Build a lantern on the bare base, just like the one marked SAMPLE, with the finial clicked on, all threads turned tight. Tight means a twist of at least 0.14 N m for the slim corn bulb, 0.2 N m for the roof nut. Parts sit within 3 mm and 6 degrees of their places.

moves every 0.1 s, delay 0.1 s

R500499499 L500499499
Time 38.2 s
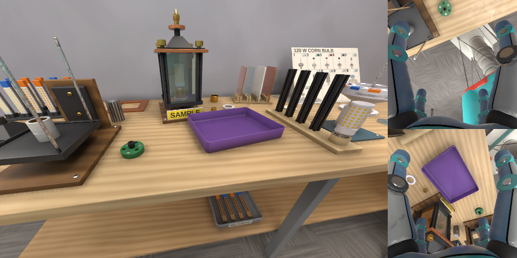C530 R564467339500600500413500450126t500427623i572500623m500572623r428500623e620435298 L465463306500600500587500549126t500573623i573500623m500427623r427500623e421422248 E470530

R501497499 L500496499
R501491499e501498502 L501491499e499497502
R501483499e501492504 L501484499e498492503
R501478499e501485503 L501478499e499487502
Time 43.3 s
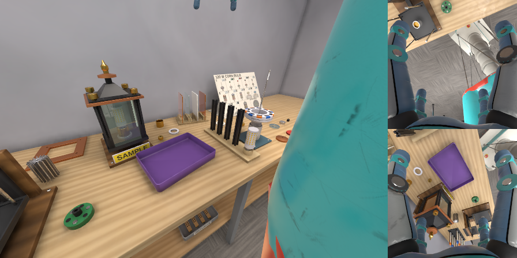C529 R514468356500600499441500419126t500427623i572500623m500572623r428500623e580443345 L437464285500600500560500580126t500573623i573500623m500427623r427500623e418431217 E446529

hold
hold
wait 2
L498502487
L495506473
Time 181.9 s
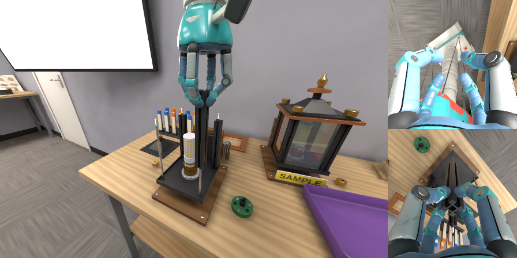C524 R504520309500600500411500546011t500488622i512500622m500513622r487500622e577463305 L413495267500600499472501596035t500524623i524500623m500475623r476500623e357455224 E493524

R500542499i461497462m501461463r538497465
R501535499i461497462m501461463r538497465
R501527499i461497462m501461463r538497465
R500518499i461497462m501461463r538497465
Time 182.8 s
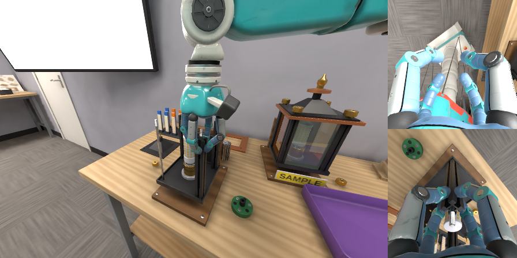C524 R504537309500600500411500546011t500488622i512500622m500513622r487500622e576474305 L413495267500600499472501596035t500524623i524500623m500475623r476500623e357455224 E493524

R501501499t500521485i471498478m501471478r528498479
Rt500505497i492499496m500492496r508499496
Rt500499500i501500500m500501500r499500500
R501501500500500499500t500498500i502500500m500502500r498500500
hold
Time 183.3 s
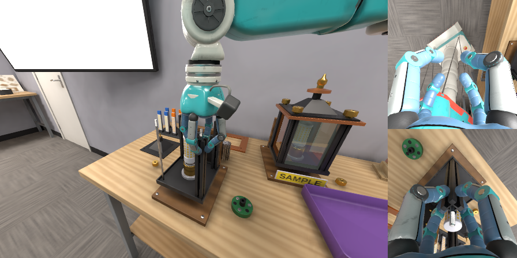C524 R504537309501600500411500546017t500485622i515500623m500515623r485500622e576474305 L413495267500600499472501596035t500524623i524500623m500475623r476500623e357455224 E493524

R500501499
R500499499t500495500i505500500m500506500r495500500
R500496499t500490500i509500500m500510500r491500500
R500490500i509500500
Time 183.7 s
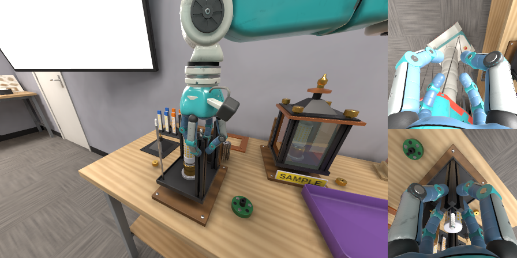C524 R504536309501600500411501546030t500478622i521500623m500521623r479500622e576474305 L413495267500600499472501596035t500524623i524500623m500475623r476500623e357455224 E493524

R500477499t500495501i505500501m500505501r495500501
R503467498t500499501
R512463497
R524467496m500499500
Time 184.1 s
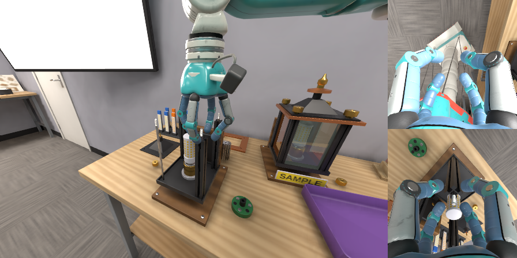C524 R506525309501600501411500546036t500475623i524500623m500525624r476500623e579467305 L413495267500600499472501596035t500524623i524500623m500475623r476500623e357455224 E493524

R539483495e539486492
R550498493e549494488
R553503492
R554505492
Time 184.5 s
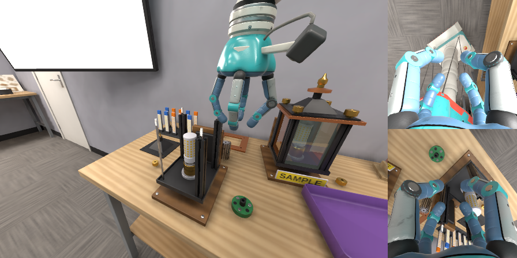C524 R526522306500600501411500546035t500476623i524500623m500524624r476500623e598464299 L413495267500600499472501596035t500524623i524500623m500475623r476500623e357455224 E493524

R554506492
R553505492
R554505492
R554505492
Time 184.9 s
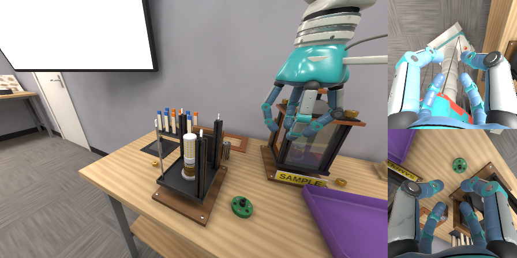C524 R550525303500600500411500546035t500476623i524500623m500524624r476500623e621464286 L413495267500600499472501596035t500524623i524500623m500475623r476500623e357455224 E493524

R553505492
R553505492
R553505492
R553505492
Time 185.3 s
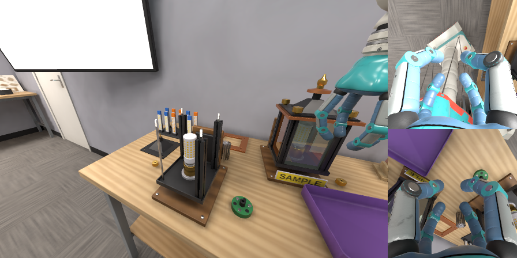C524 R577528299500600500411500546035t500476623i524500623m500524624r476500623e637460265 L413495267500600499472501596035t500524623i524500623m500475623r476500623e357455224 E493524

R553505492
R553505492
R553505493
R553505493
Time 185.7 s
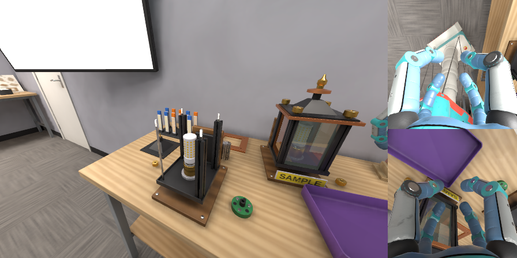C524 R598530296500600500411500546035t500476623i524500623m500524624r476500623e644453245 L413495267500600499472501596035t500524623i524500623m500475623r476500623e357455224 E493524

R553505492
R553505492
R553504493
R553504493
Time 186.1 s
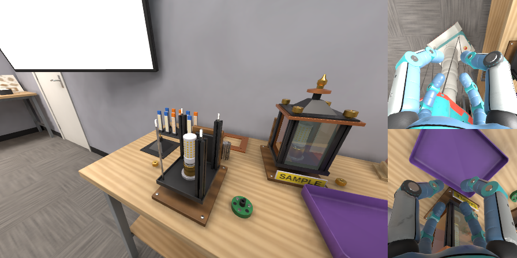C524 R621533293500600500411500546035t500476623i524500623m500524624r476500623e644447231 L413495267500600499472501596035t500524623i524500623m500475623r476500623e357455224 E493524

R553505492499500500500e499496486
R553505493e500500490
R553505493
R552505493
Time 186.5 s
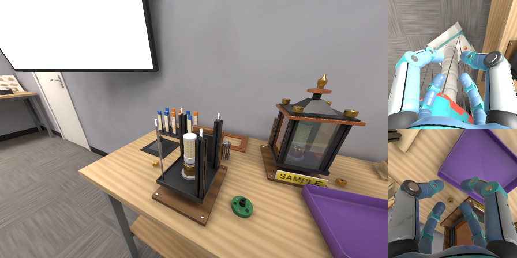C524 R648536289500600500411500546035t500476623i524500623m500524624r476500623e643445227 L413495267500600499472501596035t500524623i524500623m500475623r476500623e357455224 E493524

R553505493
R552505493
R552505493
R549505493500500500500
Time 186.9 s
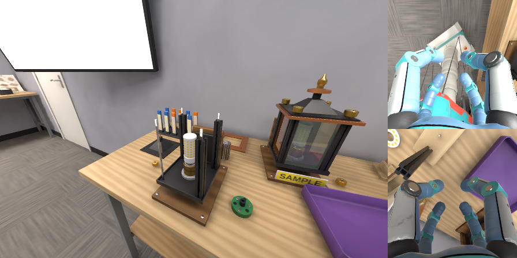C524 R672538286500600500411500546035t500476623i524500623m500524624r476500623e644447229 L413495267500600499472501596035t500524623i524500623m500475623r476500623e357455224 E493524

R540504494
R529502496
R514500497
R503499499
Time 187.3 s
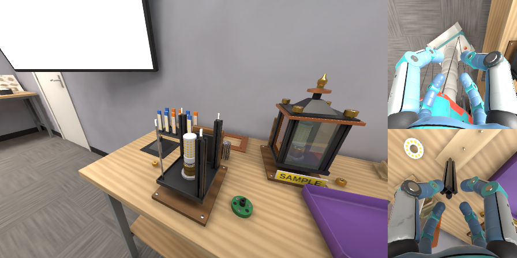C524 R682540284500600499411500546035t500476623i524500623m500524624r476500623e645451233 L413495267500600499472501596035t500524623i524500623m500475623r476500623e356455224 E493524

hold
hold
hold
R501508504t500502500i498500500m500497500r502500500
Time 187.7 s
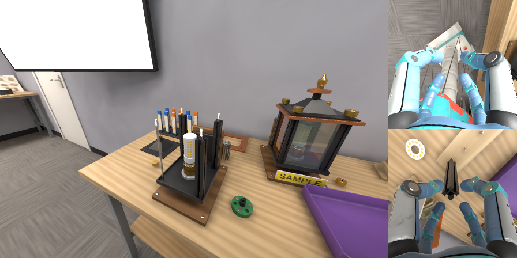C524 R682540284500600499411500546035t500476623i524500623m500524624r476500623e645451233 L413495267500600499472501596035t500524623i524500623m500475623r476500623e357455224 E493524

R502517507t500505500i494500500m500494500r505500500
R502521505t500505500r505500500
R500519502t500505500i494500500m500494500r505500500
R500511500t500505500i494500500m500494500r506500500
